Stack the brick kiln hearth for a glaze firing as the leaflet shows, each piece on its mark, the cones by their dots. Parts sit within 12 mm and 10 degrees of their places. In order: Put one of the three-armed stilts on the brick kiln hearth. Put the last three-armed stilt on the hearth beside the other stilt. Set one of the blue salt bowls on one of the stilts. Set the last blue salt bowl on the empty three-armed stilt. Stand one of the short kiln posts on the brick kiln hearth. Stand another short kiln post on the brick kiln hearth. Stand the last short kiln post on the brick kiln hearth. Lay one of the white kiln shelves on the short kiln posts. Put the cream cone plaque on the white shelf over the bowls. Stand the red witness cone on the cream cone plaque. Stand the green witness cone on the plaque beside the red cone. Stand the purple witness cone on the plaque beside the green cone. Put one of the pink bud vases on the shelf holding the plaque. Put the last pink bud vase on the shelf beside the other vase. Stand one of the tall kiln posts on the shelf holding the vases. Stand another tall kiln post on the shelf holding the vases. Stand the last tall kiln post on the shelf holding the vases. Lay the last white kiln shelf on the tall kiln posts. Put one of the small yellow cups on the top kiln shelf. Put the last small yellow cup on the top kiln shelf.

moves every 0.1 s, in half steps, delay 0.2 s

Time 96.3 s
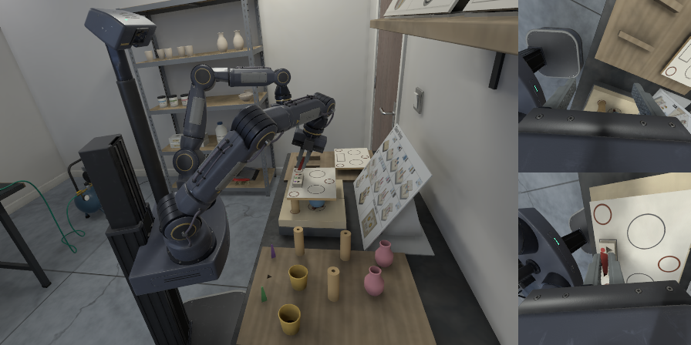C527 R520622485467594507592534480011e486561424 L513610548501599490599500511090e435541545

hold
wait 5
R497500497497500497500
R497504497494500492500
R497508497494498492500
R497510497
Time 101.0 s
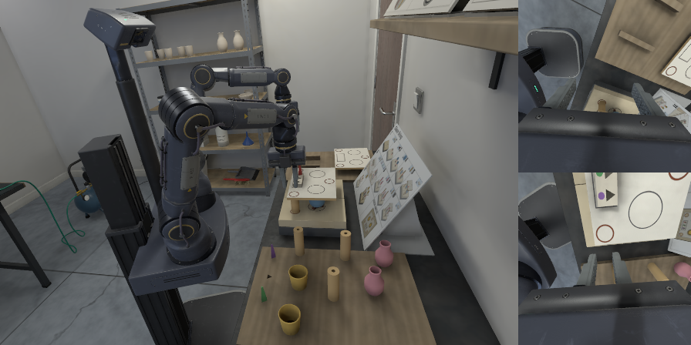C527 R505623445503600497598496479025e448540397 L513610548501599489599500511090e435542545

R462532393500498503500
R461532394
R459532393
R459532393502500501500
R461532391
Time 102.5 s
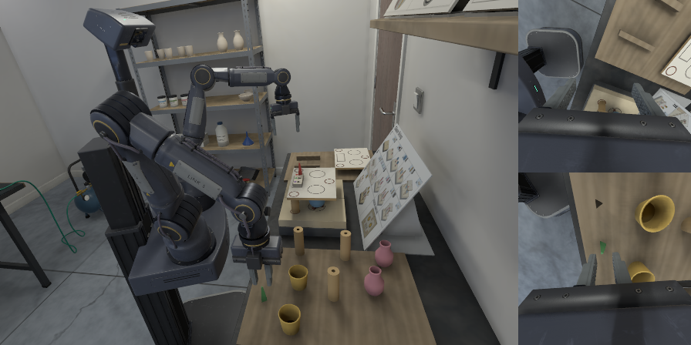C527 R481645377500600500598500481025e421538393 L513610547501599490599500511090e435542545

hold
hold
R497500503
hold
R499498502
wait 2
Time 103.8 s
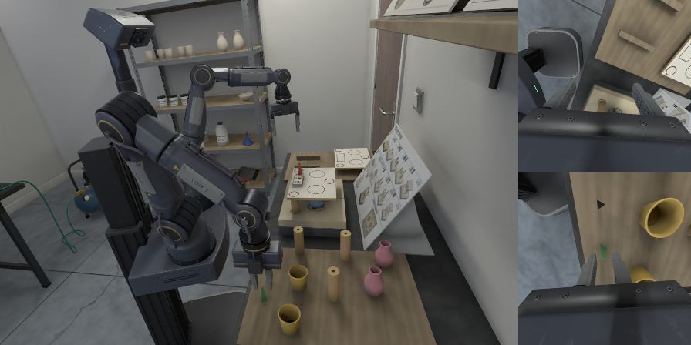C527 R481651378500600500599500484025e427538391 L513610547501599490599500511090e435542545

R499528502
R497520500
hold
hold
hold
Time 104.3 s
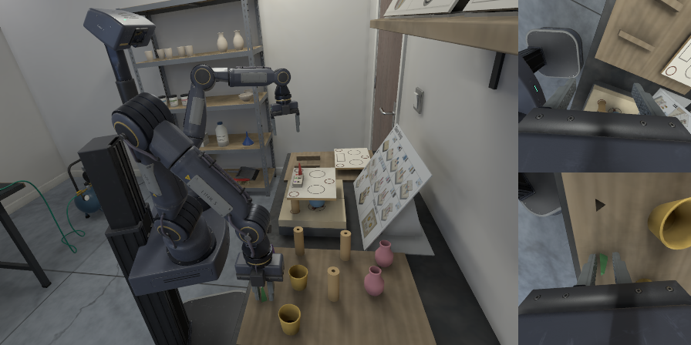C527 R481659378500600500599500484025e434539389 L513610547501599490599500511090e435542545

R499500502500500500475
hold
hold
R498498499
hold
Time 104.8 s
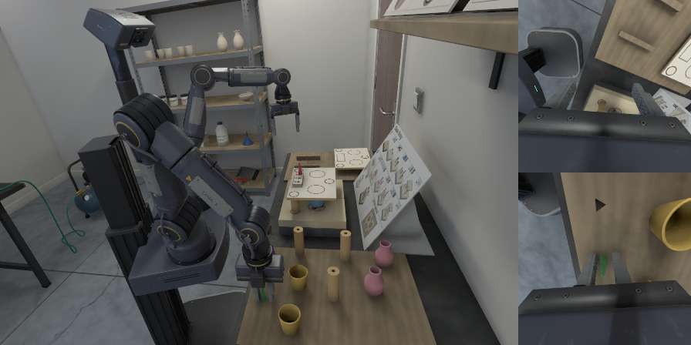C527 R481660378500600500599500484020e434540389 L513610547501599490599500511090e435542545

hold
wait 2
R498476499
R500450503
R504422517500500500500
R510406537500500503500
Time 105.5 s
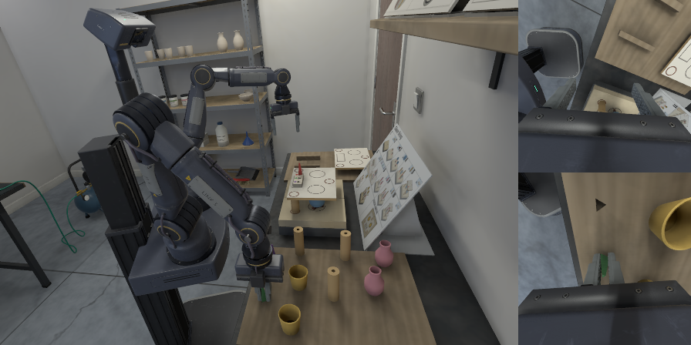C527 R481658378499600501599501484011e433539390 L513610547501599490599500511090e435542545

R521408562502500507500
R529424584502500510500
R535442602503502513500
R538460610503502513500
R540470614504502511500
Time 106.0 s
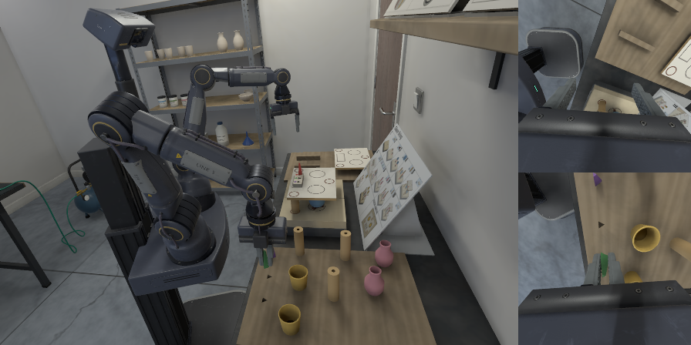C527 R487635392495600500599505484011e422538391 L513610547501599490599500511090e435542545

R540474617504502511500
R540472620504502511500
R539474616504502511500
R540474614504502511500
R542474616504502511500
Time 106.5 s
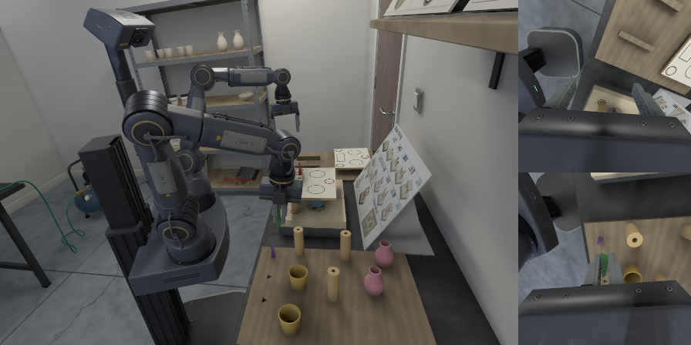C527 R498627422485599503597516482011e442540393 L513610547501599490599500511090e435542545

R540474614502502510500
R539474616502502510500
R538476613504502511500
R540478614504502511500
R538488610504502511500e581544568
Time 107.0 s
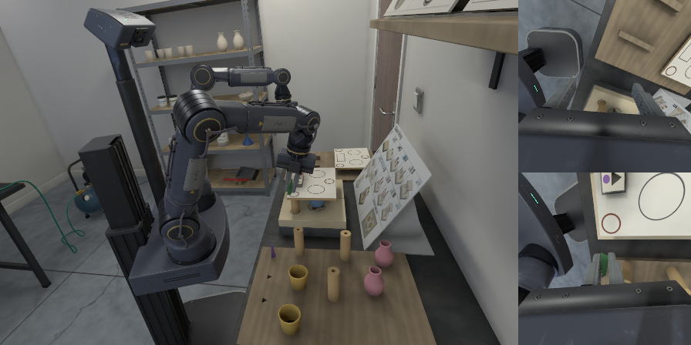C527 R507621449476597505595525481011e461544402 L513610548501599490599500511090e435542545

R536498603502502510500
R526516574502500507500
R514526543
R506520515
hold
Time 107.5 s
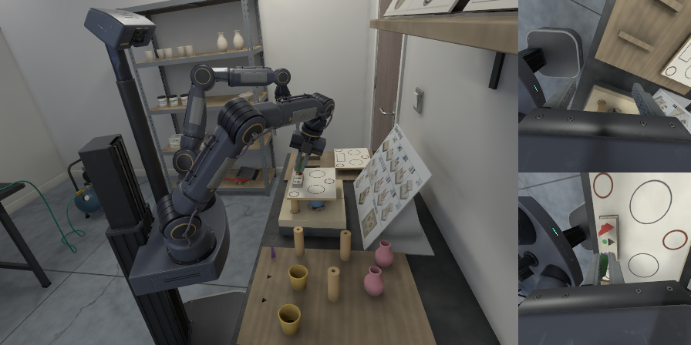C527 R518621477466594507592534480011e481555420 L513610548501599490599500511090e435541545

hold
R497500497
hold
R498504499500502500500
R498508499497502500500
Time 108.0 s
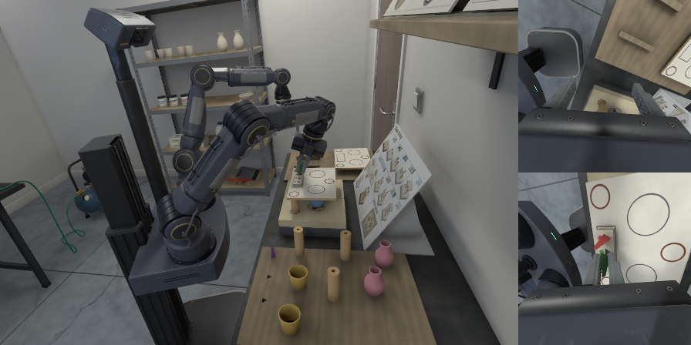C527 R518623478467594507592534481011e481556421 L513610548501599490599500511090e435541545

R497510500
R497508500
R498508499
R498508499
R500504497
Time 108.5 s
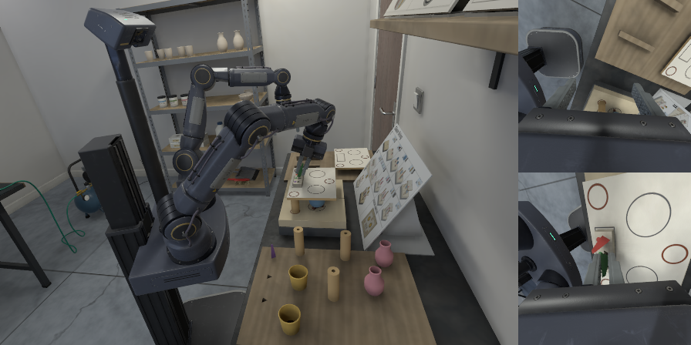C527 R518625479467594506592534479011e482556421 L513610548501599490599500511090e435541545

R501502498
R503500497501500498500
R503502497500500497500
R500502497497500487500
R497502500495500478500
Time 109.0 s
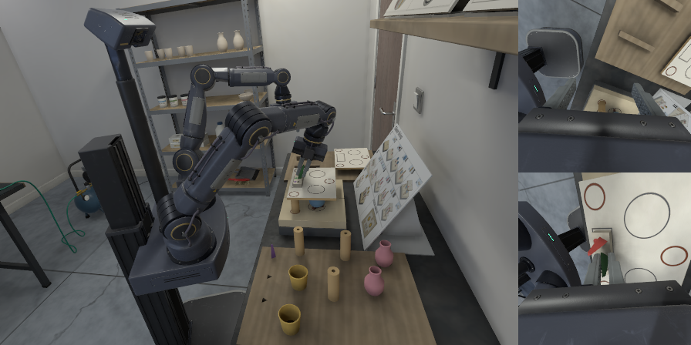C527 R519626478467594506592534479011e482557421 L513610548501599490599500511090e435541545

R494502501495500472500
R496502499493500471500
R496502499493500471500
R493502499493500471500
R494502501495500478500
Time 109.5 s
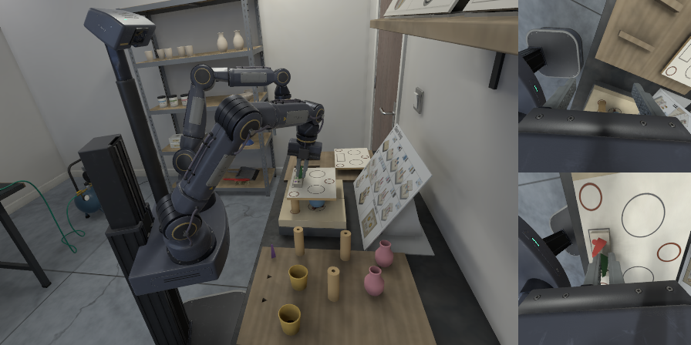C527 R519627478487599502597513478011e474550420 L513610548501599490599500511090e435541545

R496500499497500487500
R498500499500500497500
hold
hold
hold
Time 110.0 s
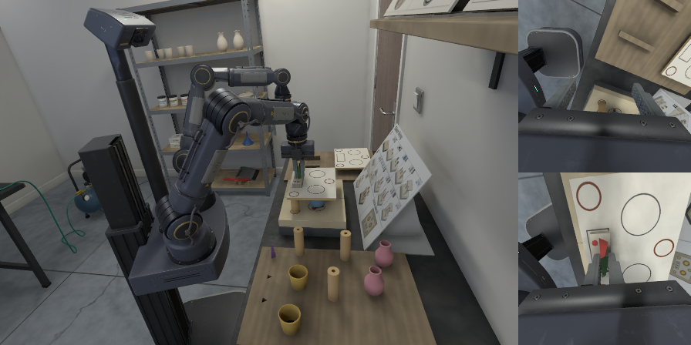C527 R518628479500600499598500478011e471547420 L513610548501599490599500511090e435541545

hold
R497498497
hold
R498500496
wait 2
R498498499500500500514
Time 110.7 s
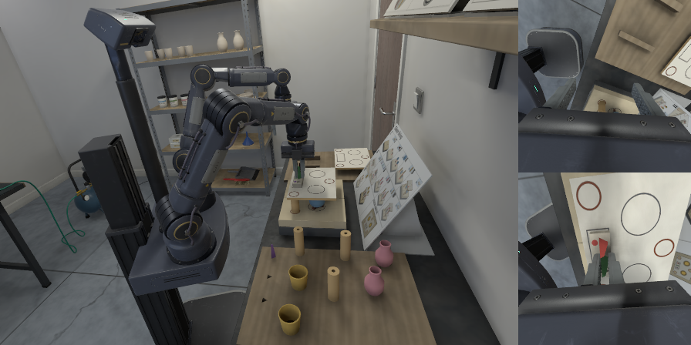C527 R518628478500600499598500478011e471547420 L513610548501599490599500511090e435541545

hold
hold
hold
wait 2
R497478497
R497454497
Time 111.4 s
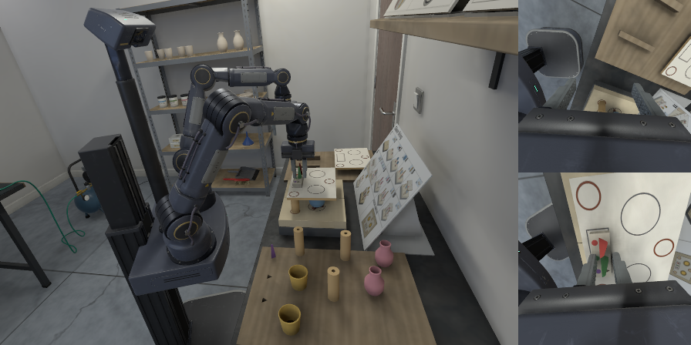C527 R518628478500600499598500478025e471547420 L513610548501599490599500511090e435541545

R496424499
R494412492
R481444461
R465492426
R456530406
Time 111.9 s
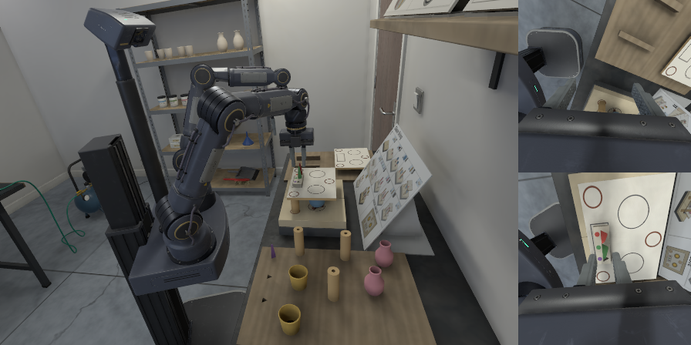C527 R517614478500600499598500478025e467545419 L513610548501599489599500511090e435541545

R452548402
R453556403500498500500
R453556406
R453554406
R455554405
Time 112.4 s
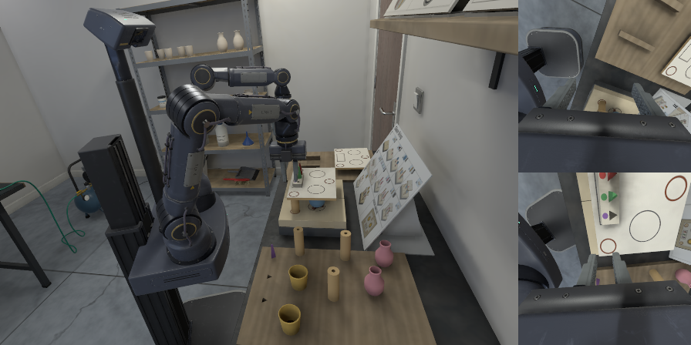C527 R506622453500600499598499479025e450540400 L513610548501599489599500511090e435541545

R455556405
R453554406
R455554407500498500500
R460548417
R467538433500500500500
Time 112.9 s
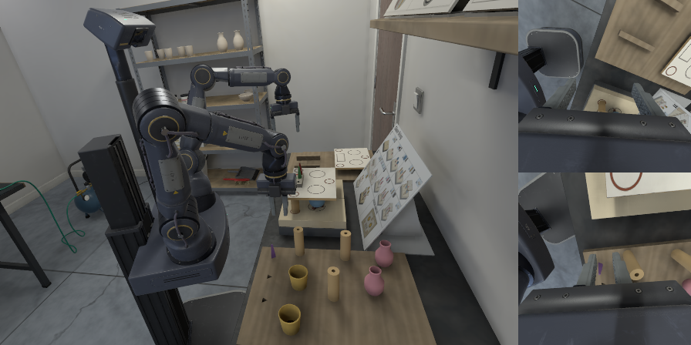C527 R494637428500600500598500479025e436539392 L513610547501599489599500511090e435541545

R478524455
R488510480
R495504493
hold
hold
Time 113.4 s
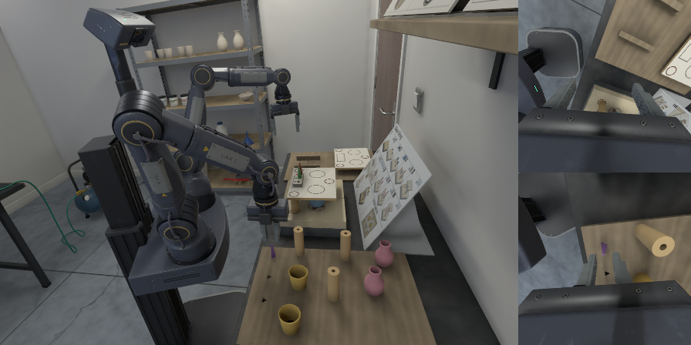C527 R489645416500600500598500480025e431538391 L513610547501599490599500511090e435541545

R498518499500494500500
R500540500500490500500
R500556500500492500500
R498556499
R496548499
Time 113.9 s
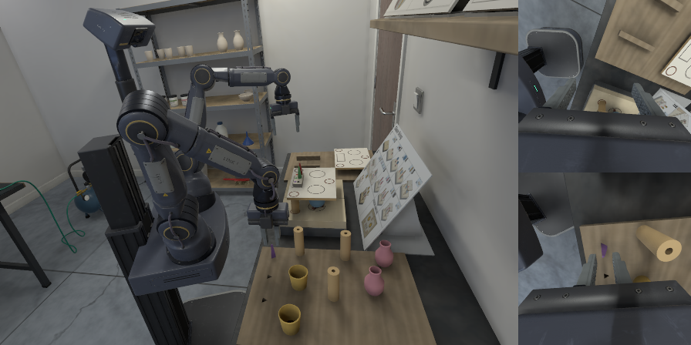C527 R489650416500600500599500484025e438539392 L513610547501599490599500511090e435541545

R497530500
R499514502500500500500
hold
hold
R497498500500500500475
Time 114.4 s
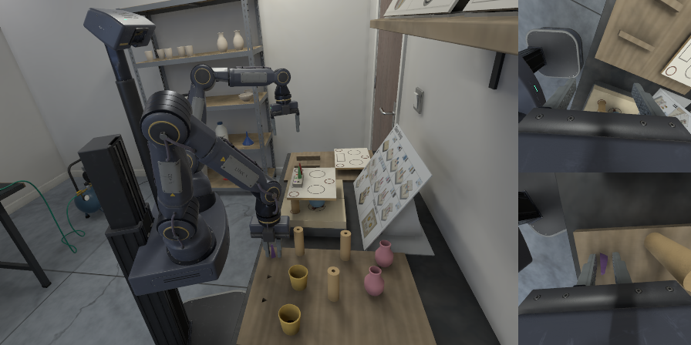C527 R489659416500600500599500485025e445540392 L513610547501599490599500511090e435541545

hold
hold
hold
hold
hold
hold
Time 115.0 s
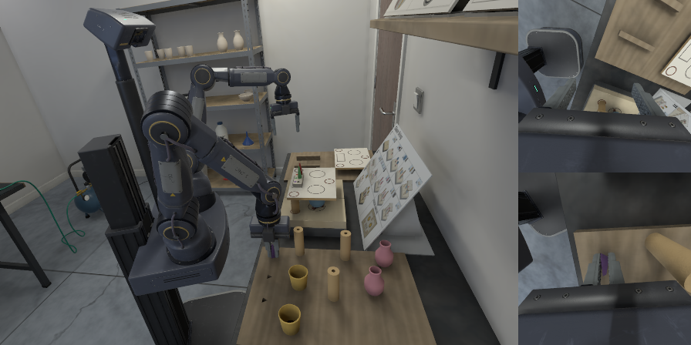C527 R489659416500600500599500485011e444540392 L513610547501599490599500511090e435541545

hold
R498478499
R500452503
R507424516500500503500
R516408534501502506500
R529408556502502510500
R538418573504502514500
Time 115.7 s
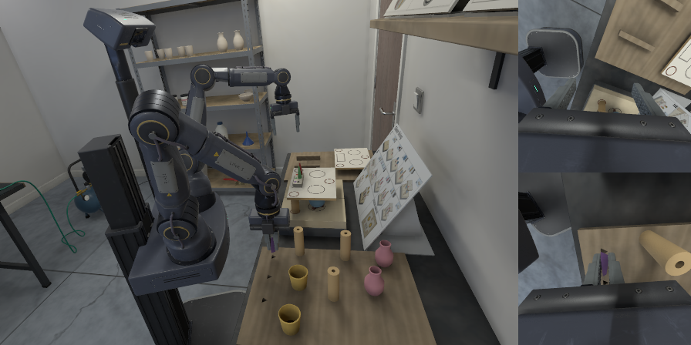C527 R490648418499600500599501484011e436539392 L513610547501599490599500511090e435541545

R543430586504502517500
R545440593503502518500
R547444599503504518500
R550446602503504518500
R549448601504504517500
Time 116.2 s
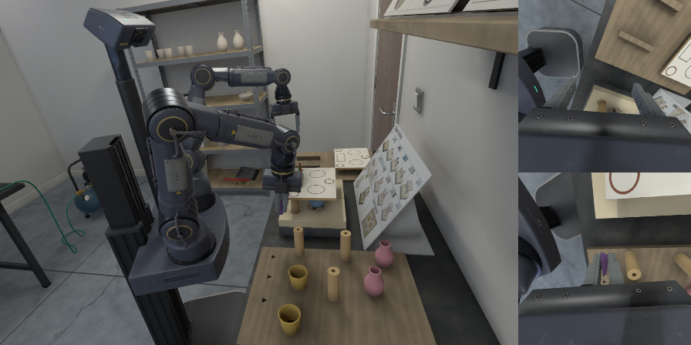C527 R501628439486599502597515482011e451541398 L513610547501599490599500511090e435541545

R549454601504504517500
R550470599504502517500
R546492591504502517500
R531518563504502511500
R514532530502502504500
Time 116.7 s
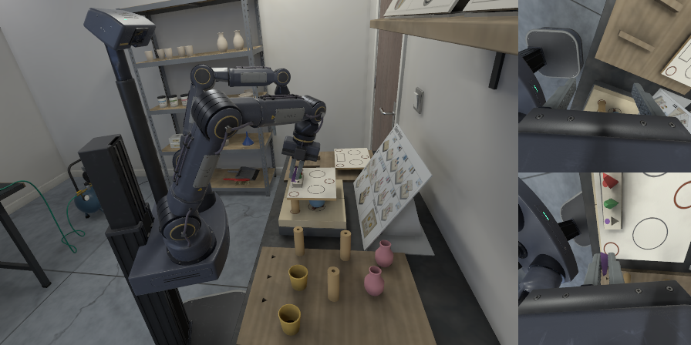C527 R514617465470595506593530481011e473549414 L513610548501599490599500511090e435541545

R502524510502502501500
hold
hold
hold
R498502499498500499500
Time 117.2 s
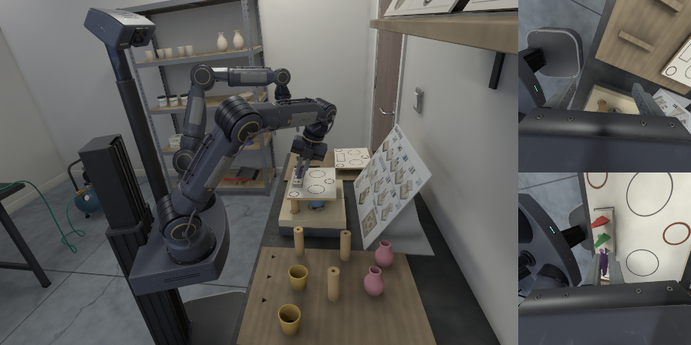C527 R517622471467594508592534480011e477552417 L513610548501599490599500511090e435541545

R497506500497498497500
R496510502497498497500
R497510500497500497500
R497510497
R497508497
R498506499
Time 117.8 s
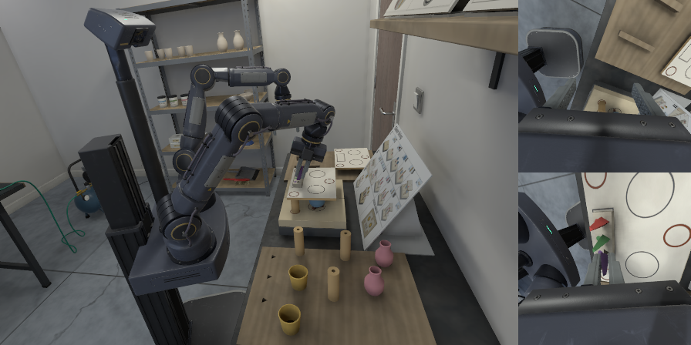C527 R517624472468595505592532479011e477552418 L513610548501599490599500511090e435541545

R501504498
R503502500
R504502498500500497500
R501502498499500494500
R498500499497500485500
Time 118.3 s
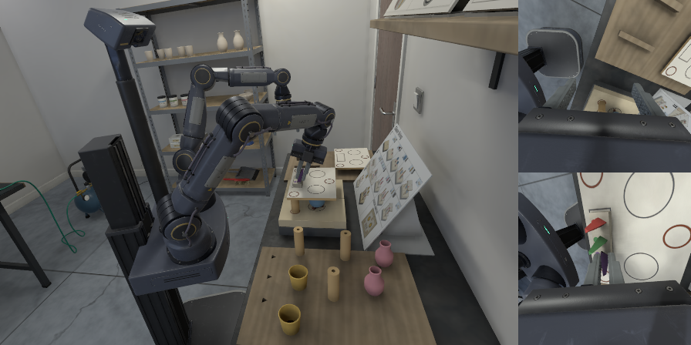C527 R517626471468595505592532479011e478553418 L513610548501599490599500511090e435541545

R496502499495500475500
R493502499493500471500
R494502501495500472500
R496502499495500472500
R496502499493500474500
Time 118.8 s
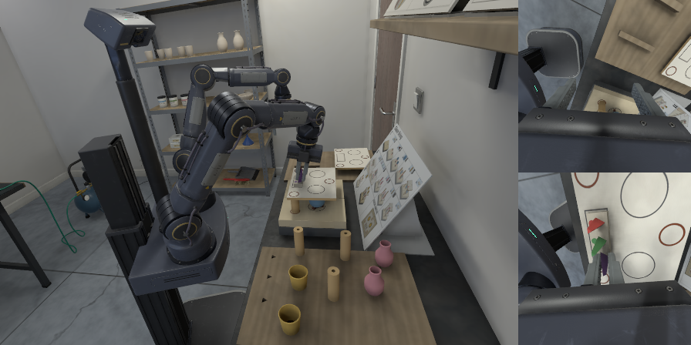C527 R517627472486599502597514478011e470547417 L513610548501599490599500511090e435541545

R494502501495498481500
hold
hold
R500498497500500500514
hold
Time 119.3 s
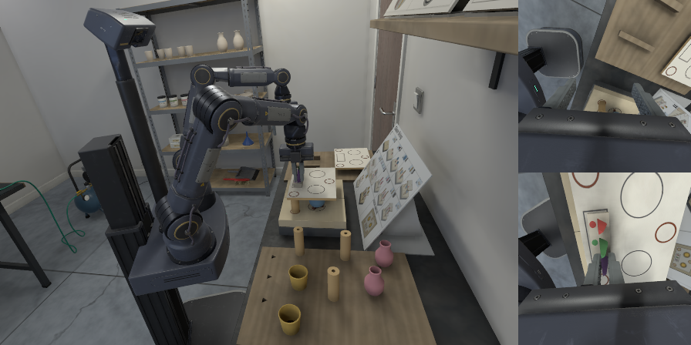C527 R516627472502600498598498479011e466544417 L513610548501599489599500511090e435541545

hold
hold
hold
hold
R496478499
R497454497
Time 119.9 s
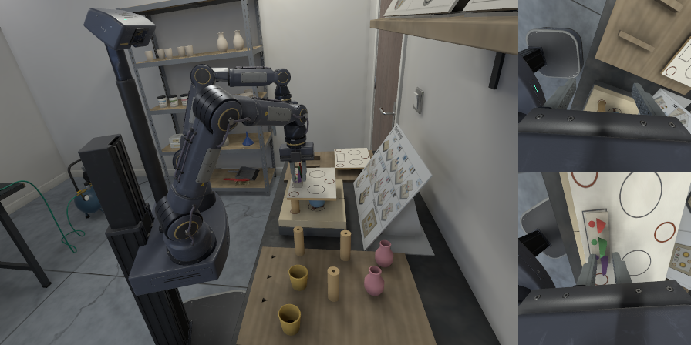C527 R517627472502600498598498479025e466544417 L513610548501599490599500511090e435541545

R498424499
R504408493500504500500
R522438461500512500500
R545482428502522501535
R560518407502528501500
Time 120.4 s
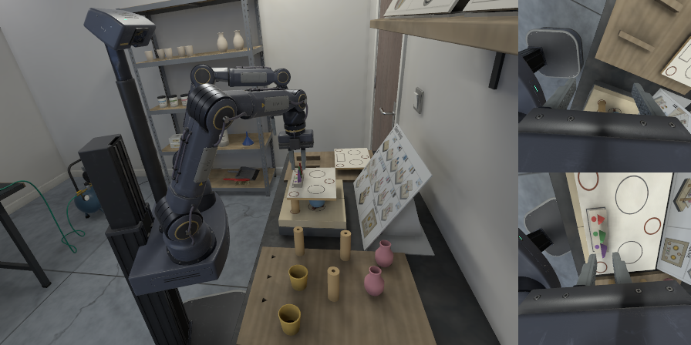C527 R517613471502600498598498478025e463543416 L513610548501599490599500511090e435541545

R561536405502530501500
R560542407500530500500
R560540407500530500500
R561540405500530500500
R560542407500528500500
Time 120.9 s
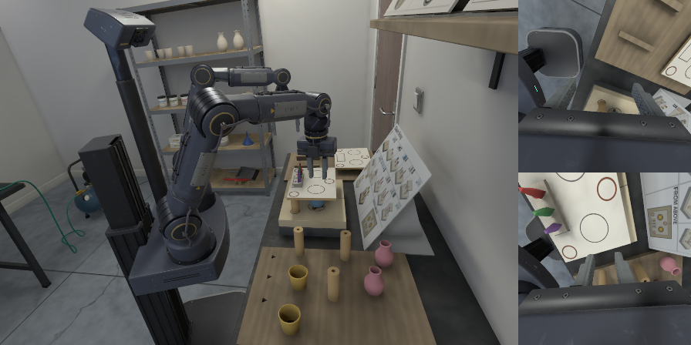C527 R533618447500600499588499453046e467546408 L513610548501599490599500511090e435541545

R562544404500528500500
R561540408501528498500
R560540407501530498500
R559540408501530498500
R558538413500528500500
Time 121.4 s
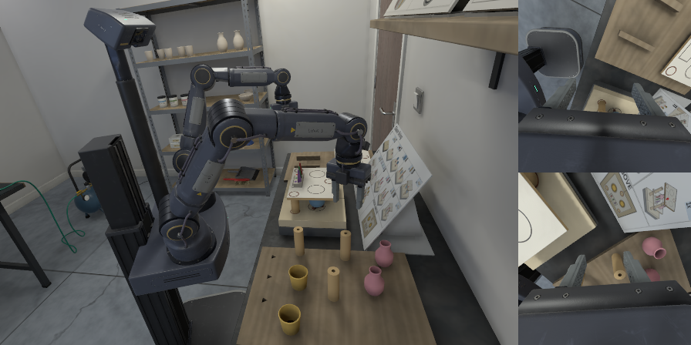C527 R550629422500600500573500432060e477554404 L513610548501599490599500511090e435541545

R555538416498526499500
R540528437500518497500
R526518457501514498500
R512508479
R502502494
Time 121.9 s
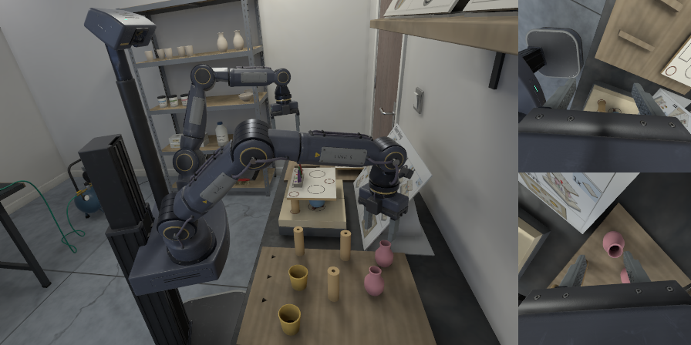C527 R563638403500600500557500418060e486563401 L513610547501599490599500511090e435541545

R498498499498500499500
hold
R499500502
R500514503
R502530504497498500500
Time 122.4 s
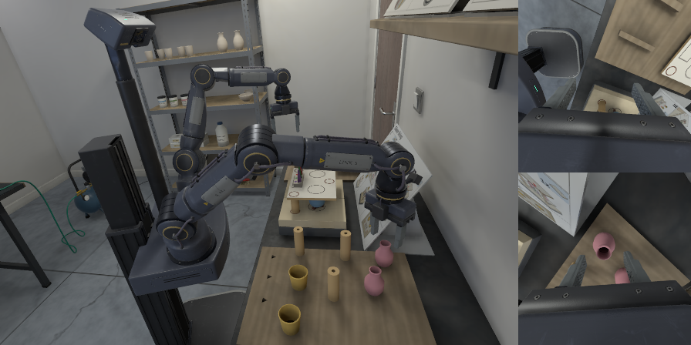C527 R565639400500600500555500416060e487565400 L513610547501599490599500511090e435541545

R502544501
R500548500
R496548499
R497542500
R497530500
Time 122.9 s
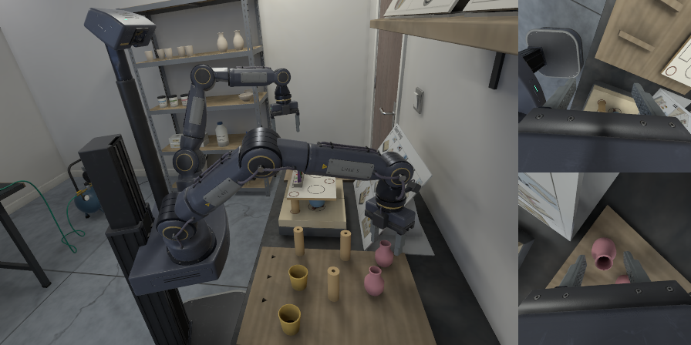C527 R565649401500600499555499417060e490569400 L513610547501599490599500511090e435541545

R497522500
R497510500
hold
hold
R500498500501500498475
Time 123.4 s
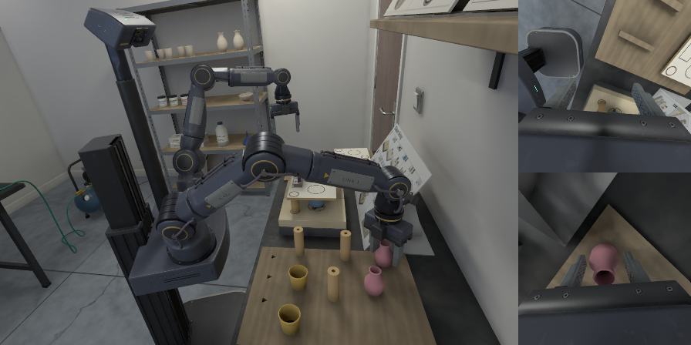C527 R565656401500600499555499417060e491570400 L513610547501599490599500511090e435541545

hold
R497498500500500500500
hold
hold
hold
hold
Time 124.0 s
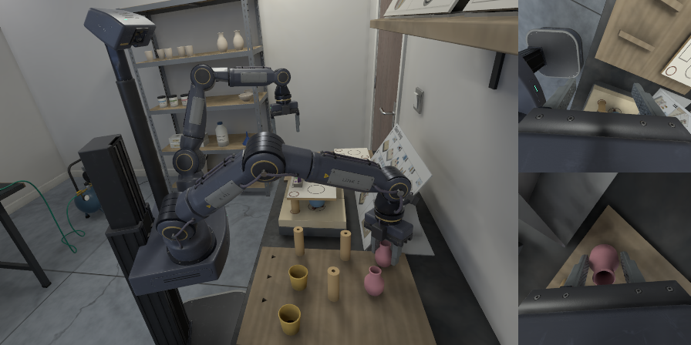C527 R565656401500600499555499417046e491570400 L513610547501599490599500511090e435541545

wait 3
R497476500
R497448500
R496414507
R493392518
R486382538
